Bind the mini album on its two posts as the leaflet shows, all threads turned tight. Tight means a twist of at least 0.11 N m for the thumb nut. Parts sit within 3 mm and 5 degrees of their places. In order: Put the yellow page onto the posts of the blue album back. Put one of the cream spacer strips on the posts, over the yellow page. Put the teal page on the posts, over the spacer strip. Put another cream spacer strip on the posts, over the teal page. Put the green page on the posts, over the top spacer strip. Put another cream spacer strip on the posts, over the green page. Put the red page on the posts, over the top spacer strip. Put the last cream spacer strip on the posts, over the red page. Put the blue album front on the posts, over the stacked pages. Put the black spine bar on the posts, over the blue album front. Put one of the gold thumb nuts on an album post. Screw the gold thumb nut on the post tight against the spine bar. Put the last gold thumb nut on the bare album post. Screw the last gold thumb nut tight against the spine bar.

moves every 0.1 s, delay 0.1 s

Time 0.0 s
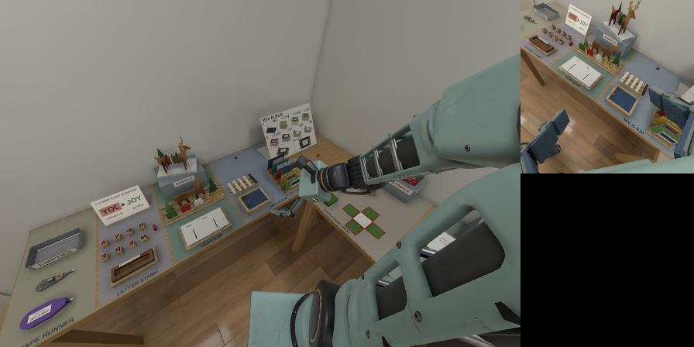C545 R518610343438569538516464592138e543498259

hold
B501501504
B503503513
B507507526
B510510539
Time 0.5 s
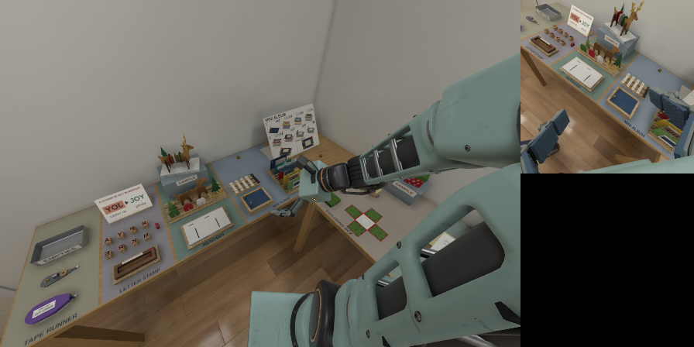C545 R518610343438569538516464592138e543498259

B513514551
B515516560
B517518567
B518519573
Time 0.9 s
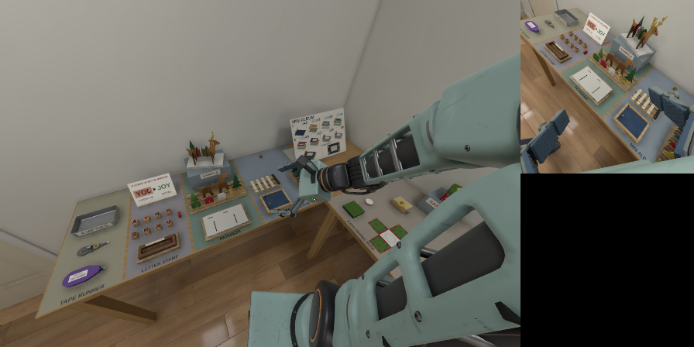C545 R518610343438569538516464592138e544498258

B519520574
B519520574
B518519572
B516518568
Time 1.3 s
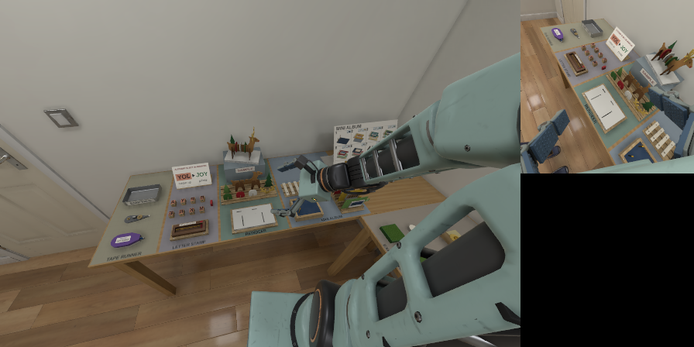C545 R518610343438569538516464592138e544498258

B515516561
B513514552
B511511541
B507507529
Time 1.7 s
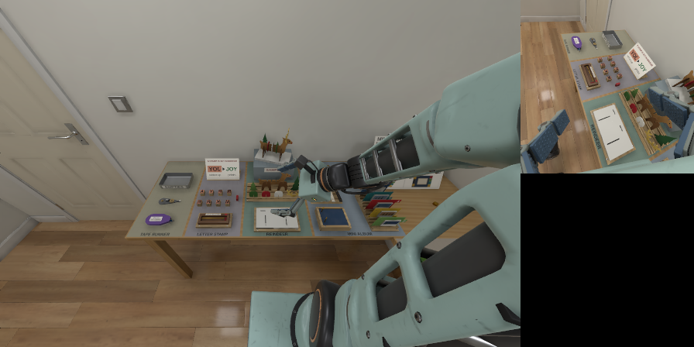C545 R518610343438569538516464592138e543498258

B504504516
hold
hold
hold
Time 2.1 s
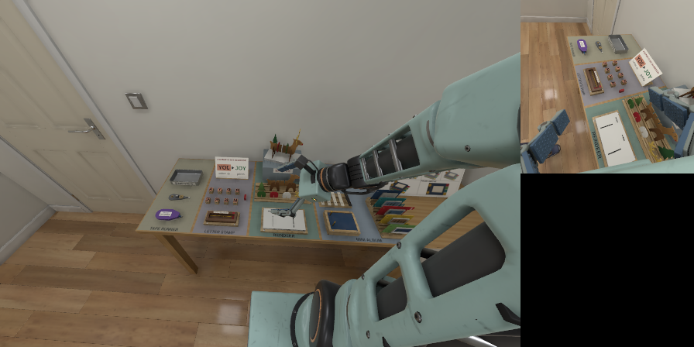C545 R518610343438569538516464592138e543498259

hold
hold
R507502500500502501500
R516504499500504501500
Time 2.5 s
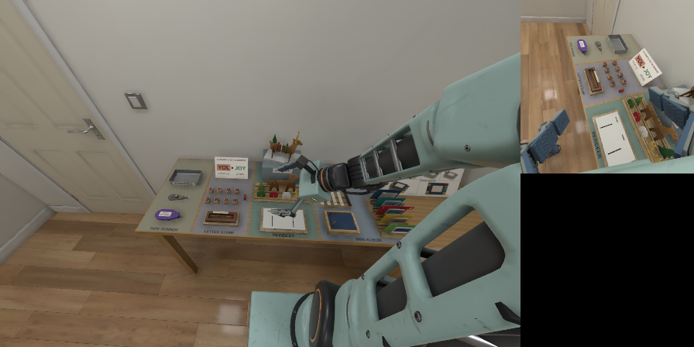C545 R518610343438569538516464592138e543498259

R529507498499508502500
R540509498498512503500
R548511497498514504500
R551512496499514504500
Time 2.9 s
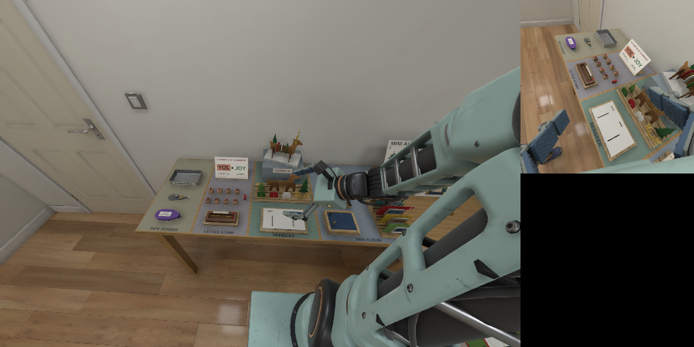C545 R533613342441567545530466589138e545498262

R552513497499515504500
R553513497498515504500
R552513497498515504500
R552513497498515504500
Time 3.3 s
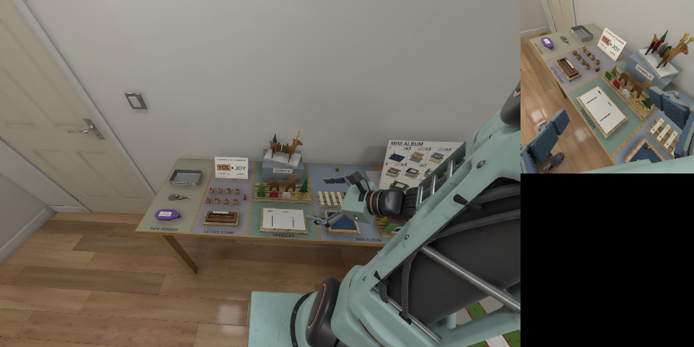C545 R553618341447564555549470582138e553500271

R553513496498515504500
R553512496498515503500
R552512497498515503500
R551512497498515504500
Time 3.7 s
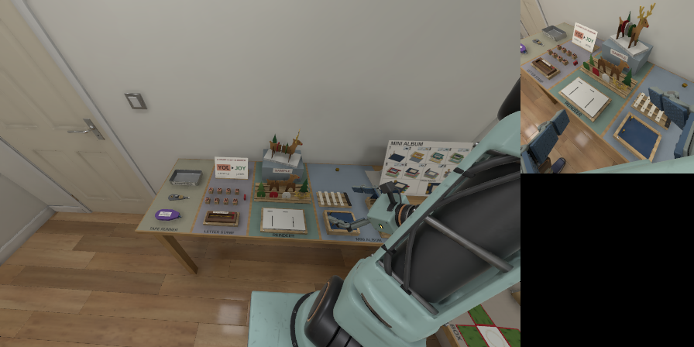C545 R579624340458563565570477568138e564504279

R553513497498515504500
R553513497499516504500
R552512496499516504500
R553512496498515504500
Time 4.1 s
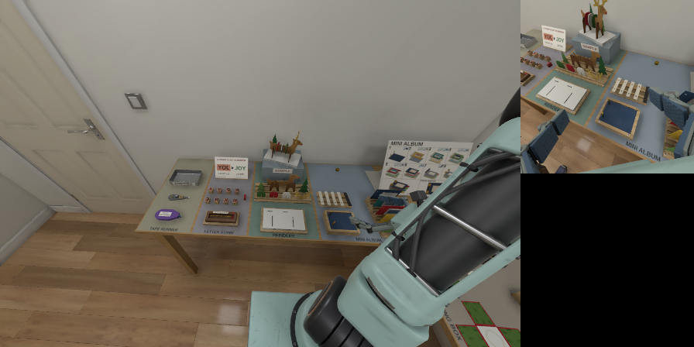C545 R599629339468562571583483553138e576510285

R553512496498515503500
R553512496498516503500
R553512496499516504500
R552512497499515504500
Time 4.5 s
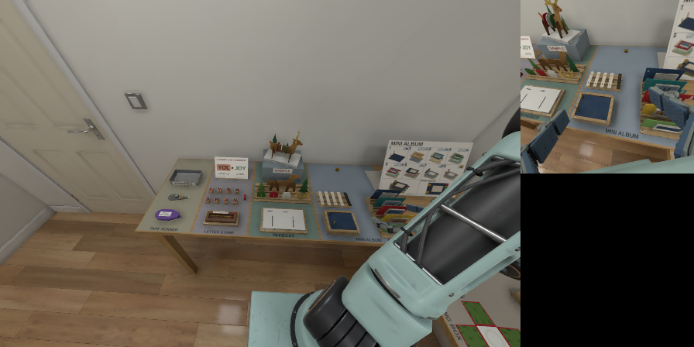C545 R625635338482563576595491530138e587517289

R552514497498515504500
R551515498498515503500
R546521503499514503500
R539527509499512502500
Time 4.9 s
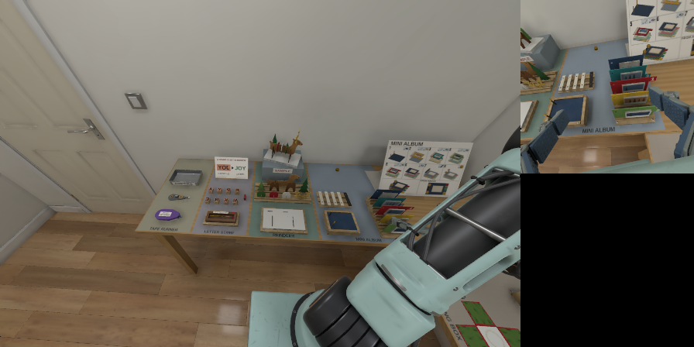C545 R648641337495564577600498509138e597526291

R528533515499509501500
R516534518499505501500
R507527515500503500500
R502518511
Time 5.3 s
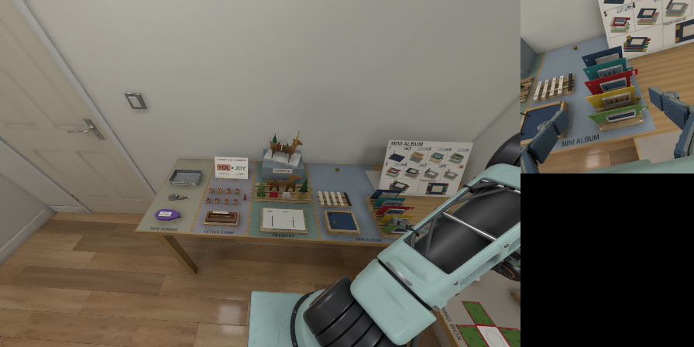C545 R658655343500565576600501499138e606538295

R499508505
hold
hold
hold
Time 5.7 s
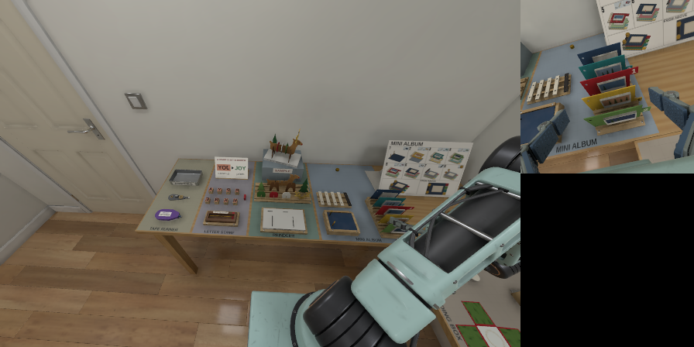C545 R659659345502564576600500497138e607541296

R500505504
R501512508499500500500
R502521514
R502525518
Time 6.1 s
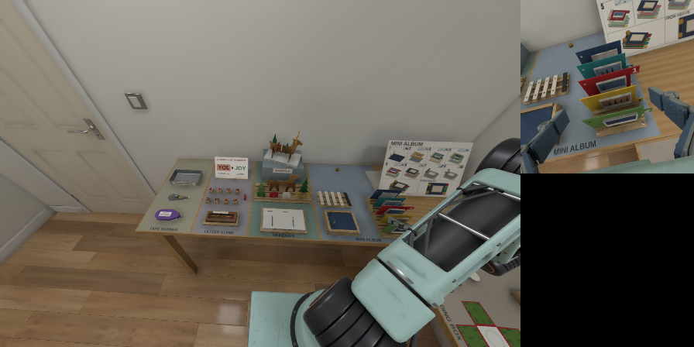C545 R659662348502565576600500497138e608543298

R502521517
R501513512
R500505506
hold
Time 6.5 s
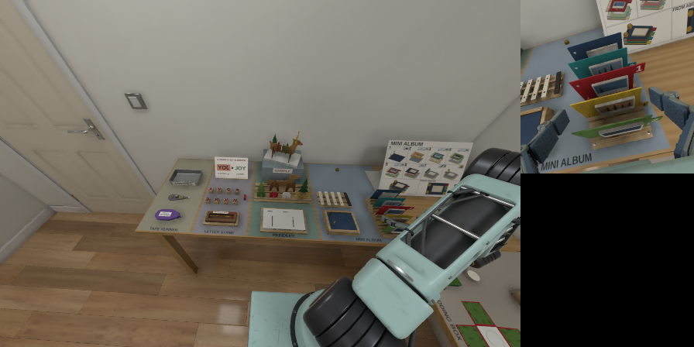C545 R659670354502565576600500498138e610550301

R500500500
R500500500500500500474
hold
hold
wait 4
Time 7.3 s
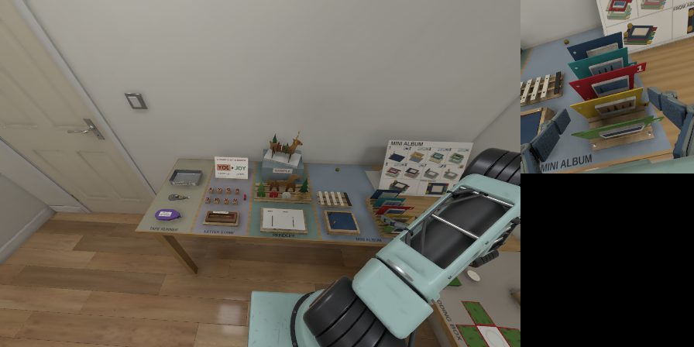C545 R659670354502565576600500497131e610551301

hold
hold
R500500500500500500492
R500499500
R500495500
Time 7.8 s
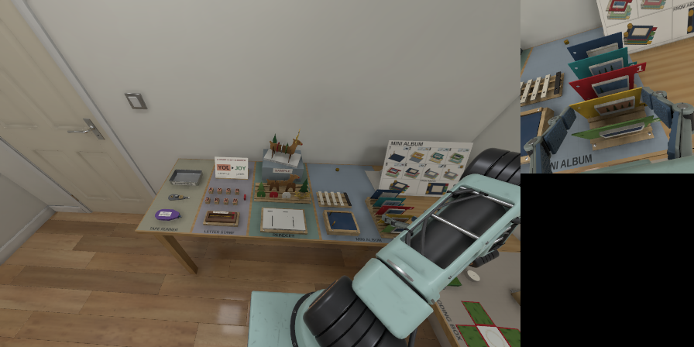C545 R659670354502565576600500497119e610551301

R500488500
R496476501497500500500e485479504
R491465502494500500500
R484457505490500501500
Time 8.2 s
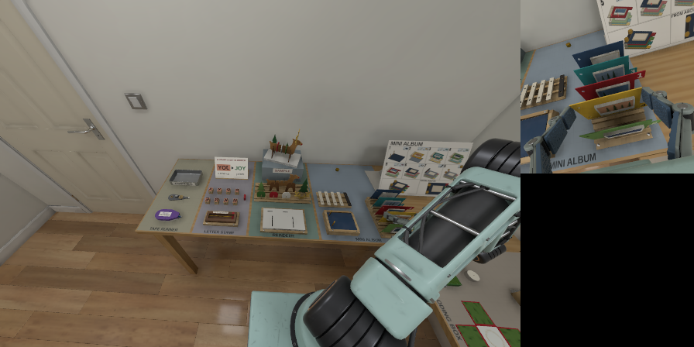C545 R658665354502566575600500497119e607546302

R480457505487500501500
R478469505484500501500
R478485505482500501500
R479497506480499501500
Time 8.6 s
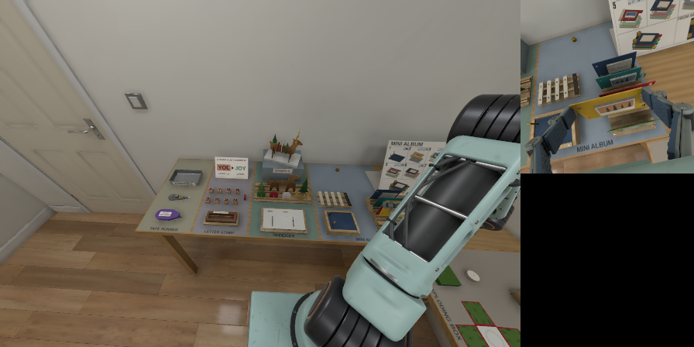C545 R651648356502579562600500497119e590529304

R480503505480499501500
R481505505481500501500
R481505504481500501500
R480505504480500501500
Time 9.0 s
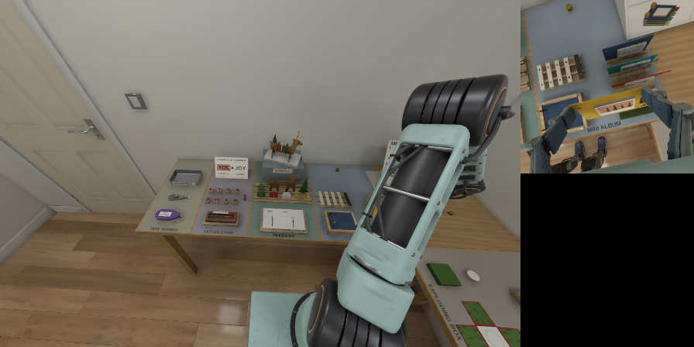C545 R641648358501594533600500497119e576527313

R480505505481500501500
R481505505481500501500e473523529
R480505504481500501500
R478507504481500501500
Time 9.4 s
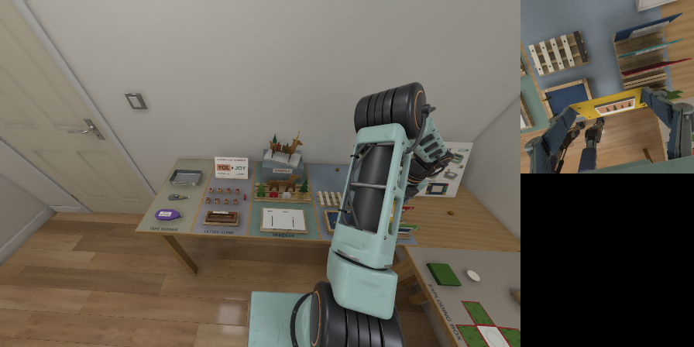C545 R632650360500600504600500497119e564534325

R477510505481500501500
R476513505481500501500
R474515506481500501500
R473517506481500501500
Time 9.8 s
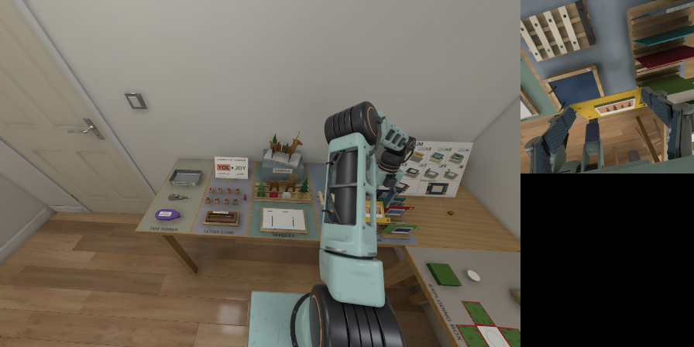C545 R622654361500597476600500497119e555547335

R471519506481500501500
R471520506482500501500
R473518506482500501500
R475517505484500502500
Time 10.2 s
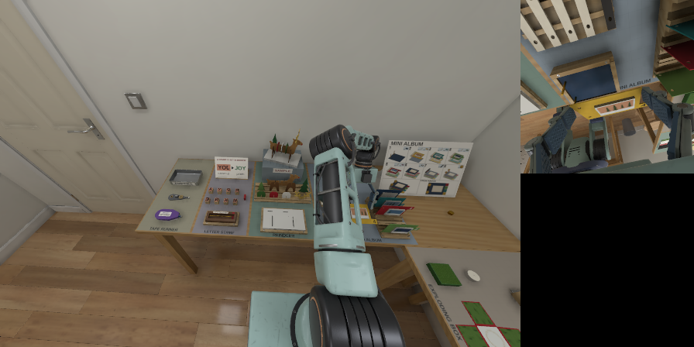C545 R611661364500588452600499497119e552565342

R479514505486500502500
R485510503490500501500
R491506501495500501500
R496502500498500501500
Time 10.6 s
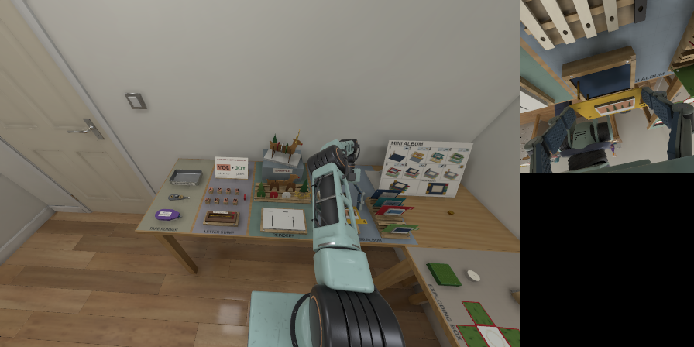C545 R601667365499575434600499498119e554582345

hold
hold
hold
R501501500
R502504500
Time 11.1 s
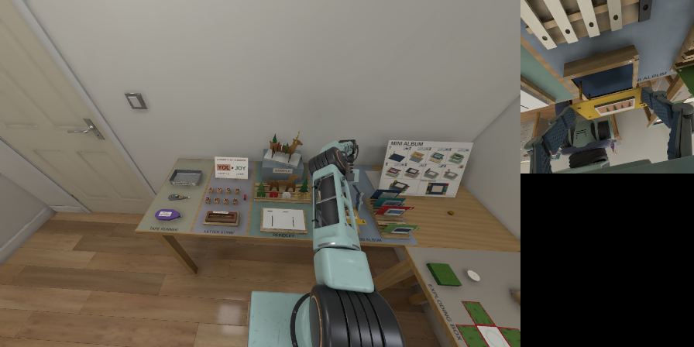C545 R601667366498574433600500498119e555584345

R502505500499501500500
R502504501
R501503501
R500504500
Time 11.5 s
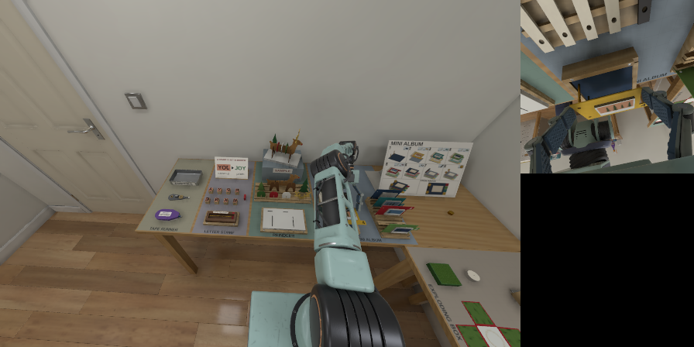C545 R601669366498574432600500497119e557587345

R500505500
R500506500
R500505500
R500505500
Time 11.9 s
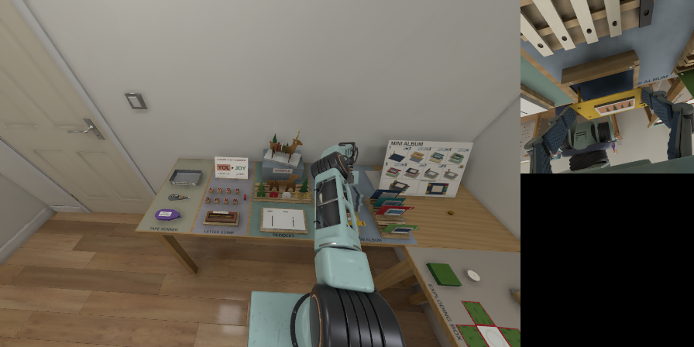C545 R601671366498574432600500497119e558588345

R500505500
R500505500
R500505500
R500505500
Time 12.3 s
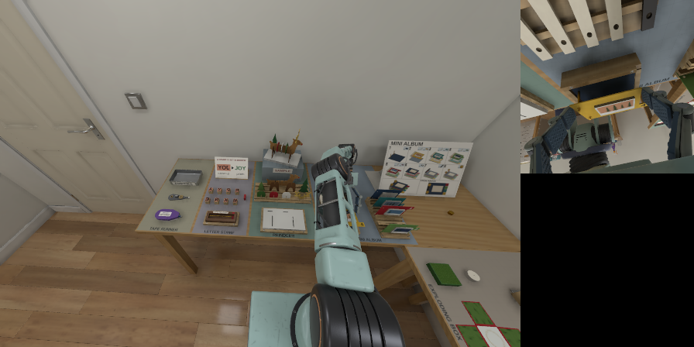C545 R602673366498574432600500497119e558590345

R500505500
R500505500
R500505500
R500505500
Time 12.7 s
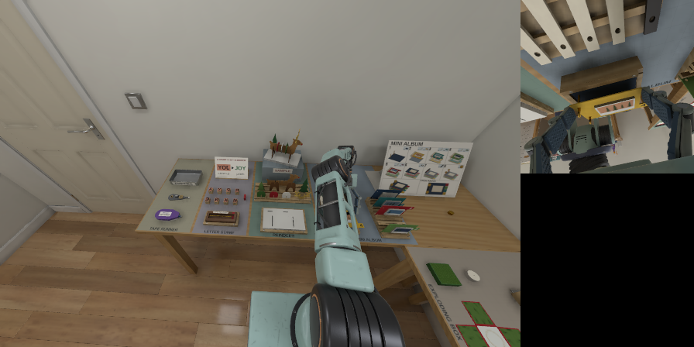C545 R602676366498574432600500497119e559591344

R500505500
R500505500
R500505500
R500505500
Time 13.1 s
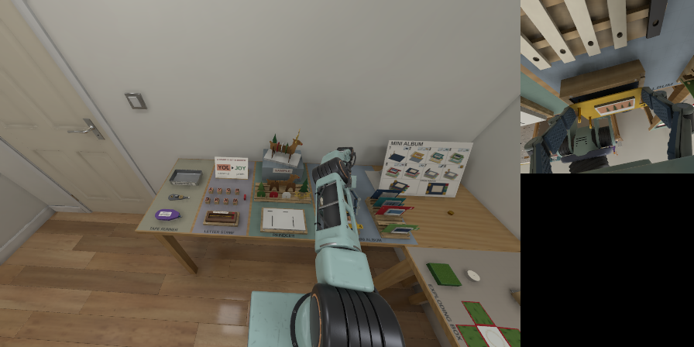C545 R602678366498574432600500497119e560593344

R500504500
hold
R500501500
hold
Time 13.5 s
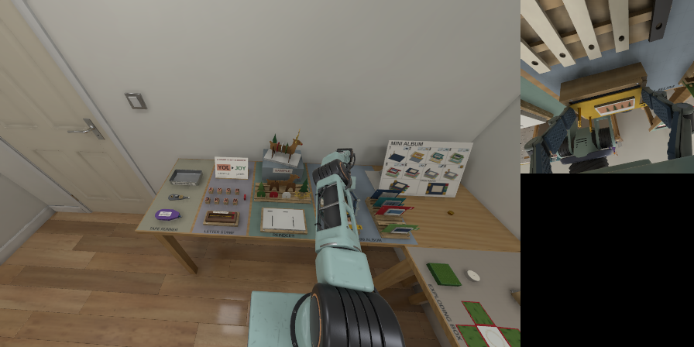C545 R602679366498574432600501497119e560594344

hold
R500501500499500499511
hold
hold
hold
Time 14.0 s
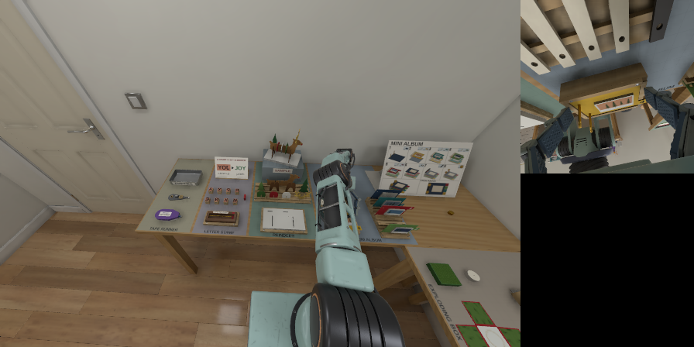C545 R601680366498573432600500497130e561595344

R500498500
R501492502
R500485504501500500500
R499477508505500500500
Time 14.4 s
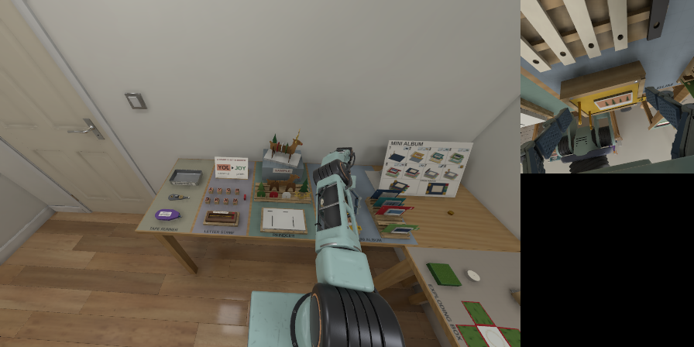C545 R602678366498573432600500497130e560594344

R497475511509500500500
R495485511513500499500
R494498509516500499460
R493503508517500499460e471462497
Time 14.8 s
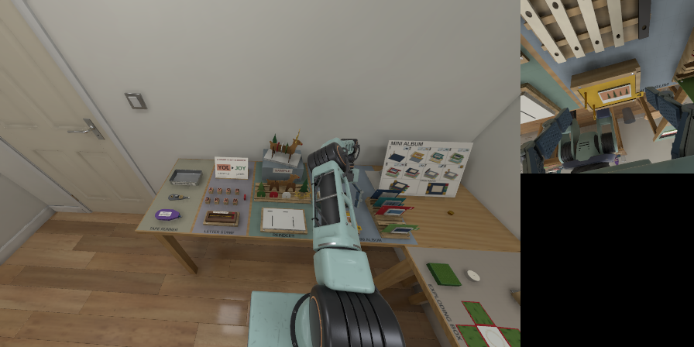C545 R600670370498583444600500497130e554580345

R493502509518500499460
R493501509518500499460
R493502508518500499460
R493502509518500499460
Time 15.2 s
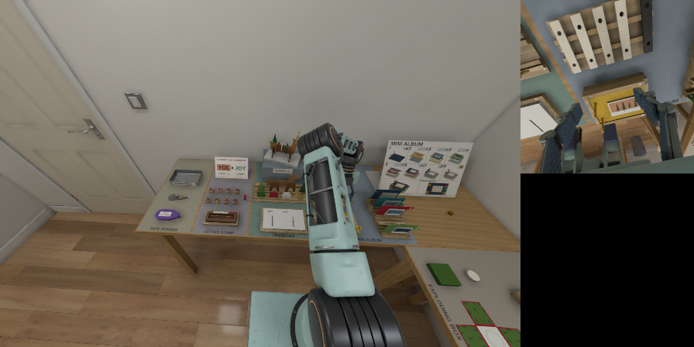C545 R597671374499595469600500497090e544564343

R493501509518500499460
R493502509518500499468
R494502508518500499500
R494502508517500499500
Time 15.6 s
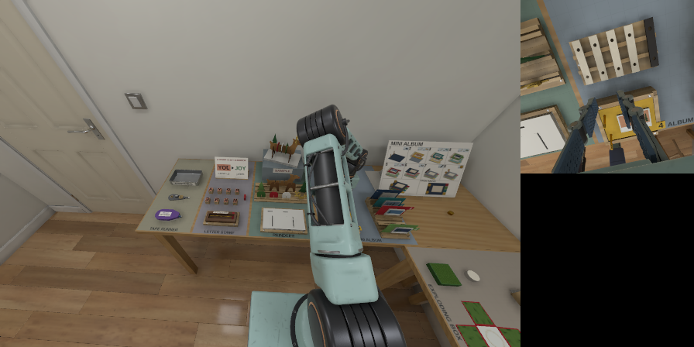C545 R594672378499600496600501497036e540550338

R494502509518500499500
R493503509518500499500
R494503508517500499500
R495503508516500499500
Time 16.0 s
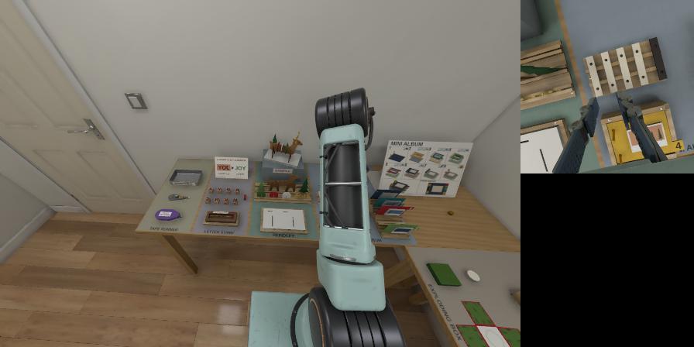C545 R590674381500597523600500497036e546538331

R496502507514500499500e537488484
R495502505513499500500e524495490
R494503505513499500500e507503500
R495503506513500500500e494508508
